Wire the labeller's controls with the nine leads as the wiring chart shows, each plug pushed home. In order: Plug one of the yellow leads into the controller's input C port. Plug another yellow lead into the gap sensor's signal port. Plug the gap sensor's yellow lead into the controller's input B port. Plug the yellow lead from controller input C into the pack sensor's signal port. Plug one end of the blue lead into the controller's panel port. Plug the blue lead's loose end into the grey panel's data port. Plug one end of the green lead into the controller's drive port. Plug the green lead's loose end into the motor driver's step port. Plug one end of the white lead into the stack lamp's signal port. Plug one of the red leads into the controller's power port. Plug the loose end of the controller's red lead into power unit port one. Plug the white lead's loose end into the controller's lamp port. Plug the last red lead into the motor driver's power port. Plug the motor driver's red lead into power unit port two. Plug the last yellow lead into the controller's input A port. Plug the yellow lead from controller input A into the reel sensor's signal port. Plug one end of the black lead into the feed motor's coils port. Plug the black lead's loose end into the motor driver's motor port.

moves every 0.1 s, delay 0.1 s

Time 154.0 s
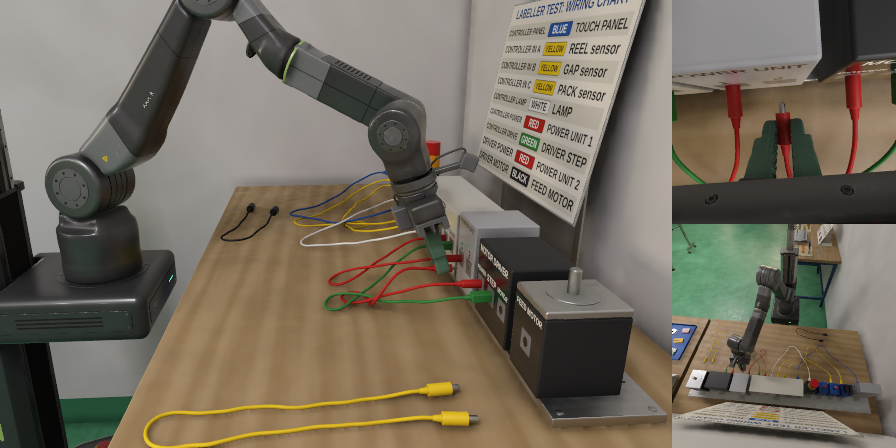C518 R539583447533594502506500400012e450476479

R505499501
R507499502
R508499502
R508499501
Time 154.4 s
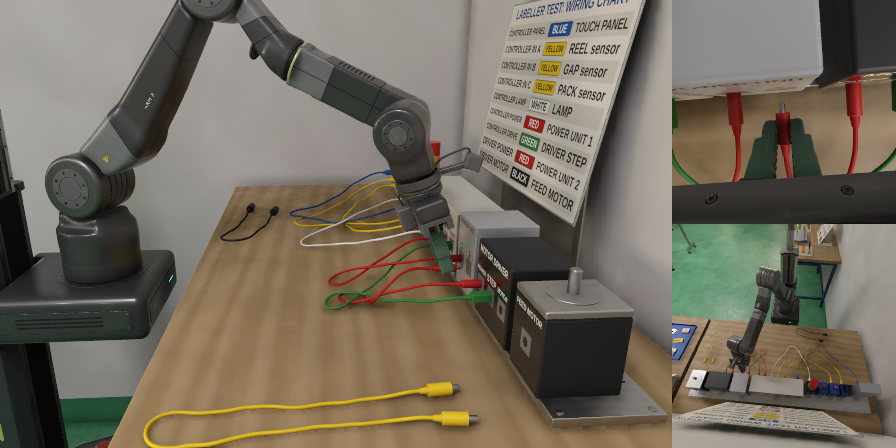C518 R541583447533594502506500400011e451477479

R509499501
R509499501
R509499502
R510499501
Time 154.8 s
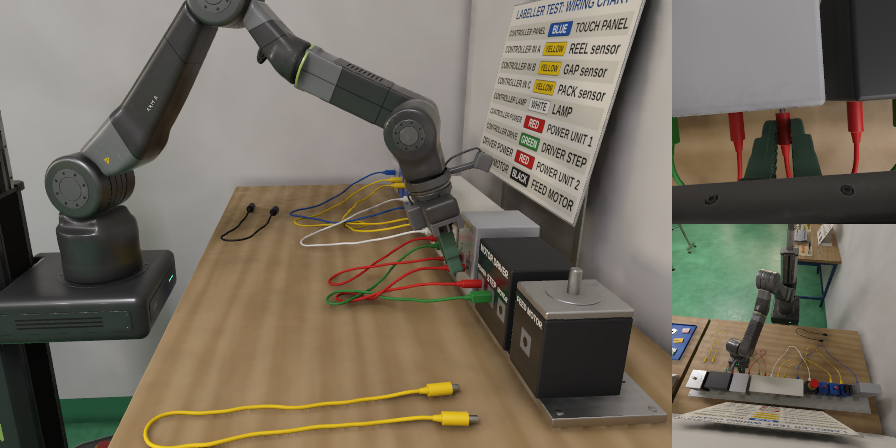C518 R544583447532595502506500400011e453479479

R510499501
R508499501
hold
hold
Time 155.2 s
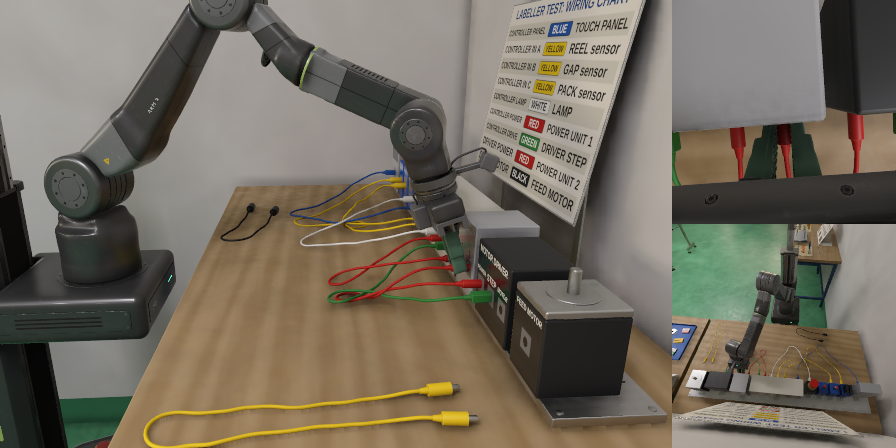C518 R546583447532595502506500400011e455480479

R502499501
R498499501
R497499501
R497499501500500499500
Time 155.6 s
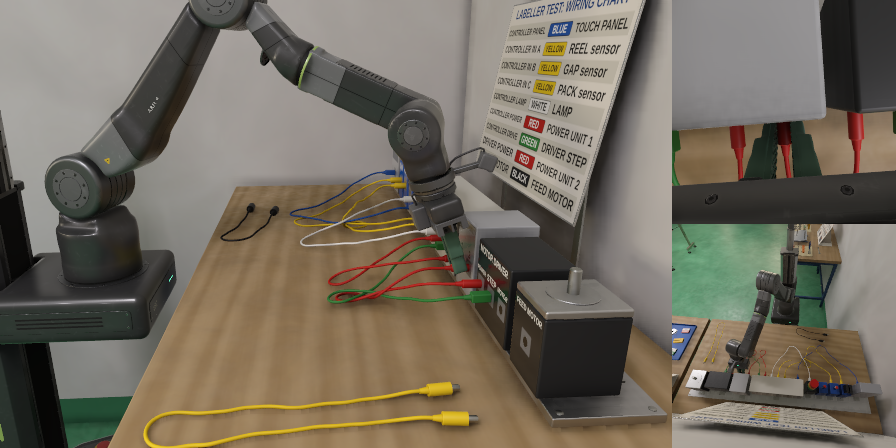C518 R546584447533594502506500400011e454479479

hold
hold
R499499501
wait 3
R498499501500500500512
hold
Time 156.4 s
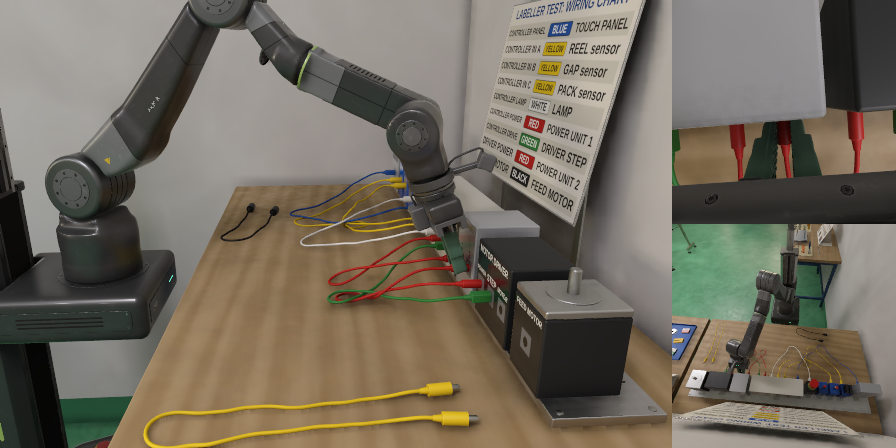C518 R546584447534594502506500400011e454479479

hold
hold
R499497500
R498493500
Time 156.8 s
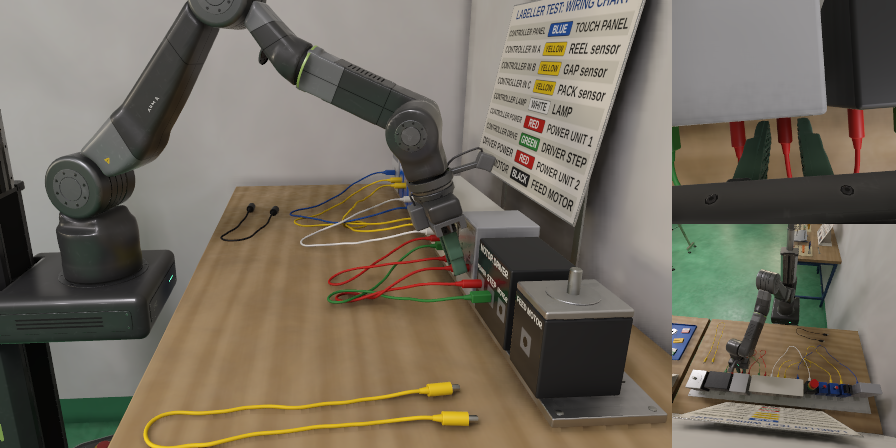C518 R545584447534594502506500400023e454479479

R496486499
R493479495
R491475487
R488476474500501500500
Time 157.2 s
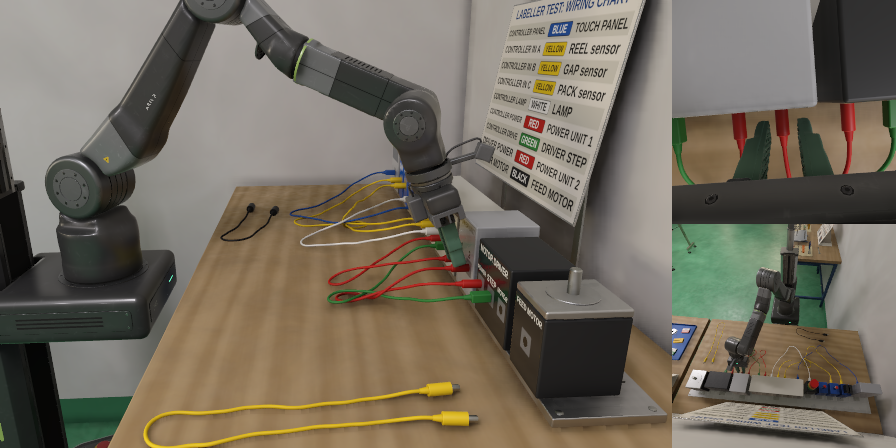C518 R544578446534594502506500400023e451476479

R485481461500502500507
R484487449500502500500
R483493441500502500500
R483497438500502500500
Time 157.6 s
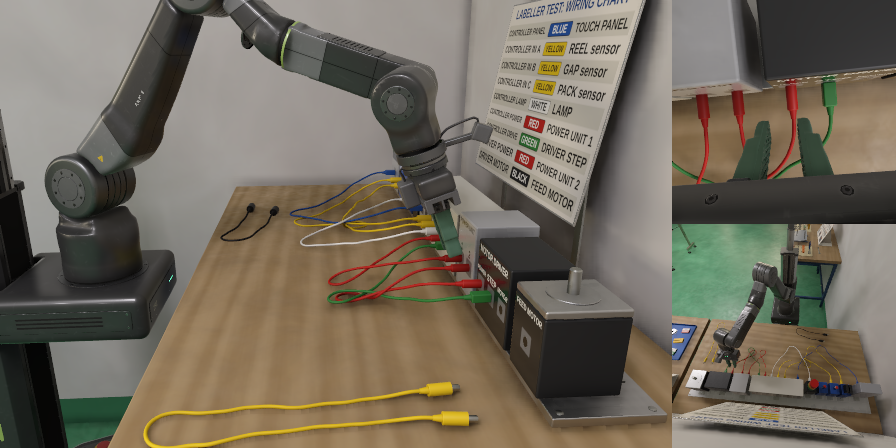C518 R539570430534594501504500400023e447475472

R482499438500502500500
R482500439500502500500
R483503441499503500500
R485508447
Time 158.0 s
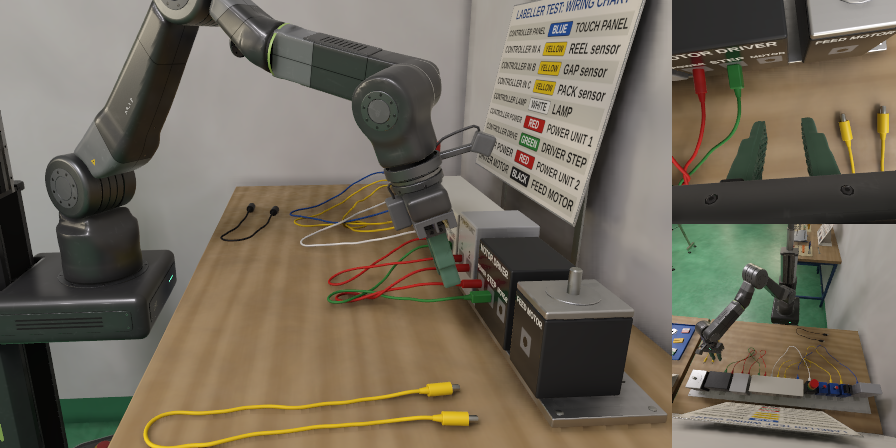C518 R532570403534594501501501400030e446479458

R487514453499502500500
R488521460500502500500
R490526467500502500500
R492525473
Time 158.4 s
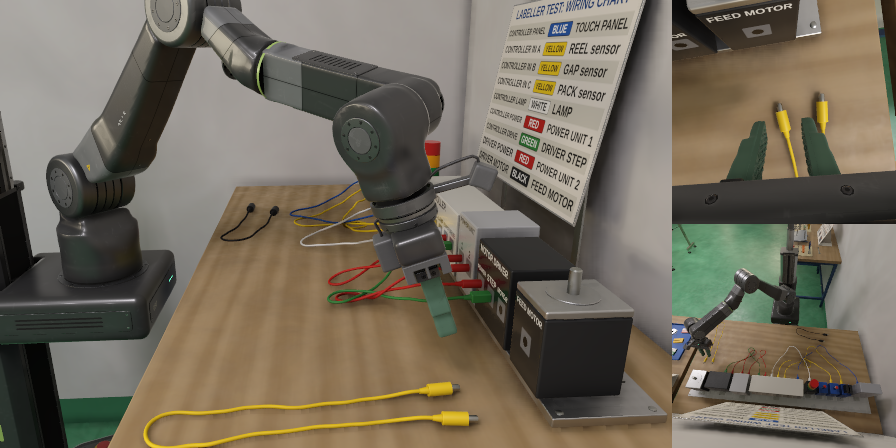C518 R527576382533594499498500400030e448487446

R493520479499501499500
R495514486
R496507492500501500500
R498503497500501500500
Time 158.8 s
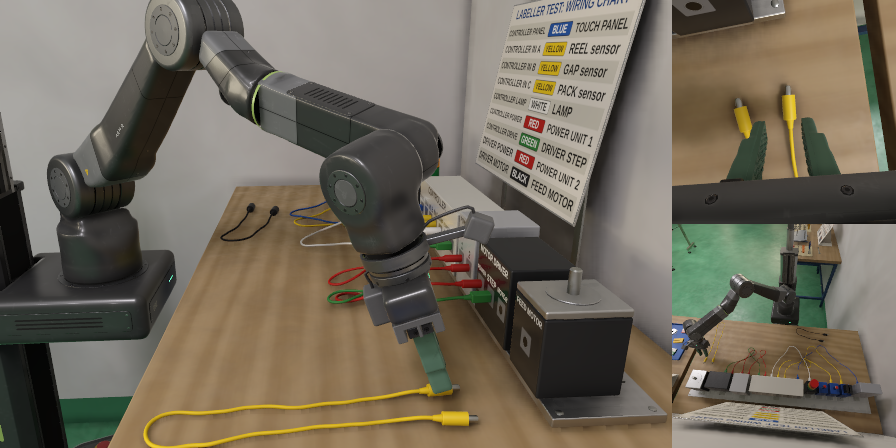C518 R525585373534594499497500400030e449494440

hold
hold
hold
R502505501
